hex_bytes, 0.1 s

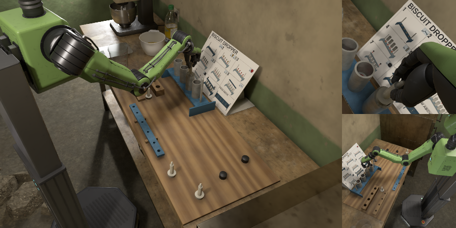R 103 754 1222, 1 100 5, 63 -4 78, 8, tips 16 36 124, 24 60 125, 6 58 125, -10 43 55. Base. Camera 969, 0 66 75, 100 0 0

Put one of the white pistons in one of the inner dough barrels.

7FE7FE854800800800FFF800800800800800800800800800800800800800800800
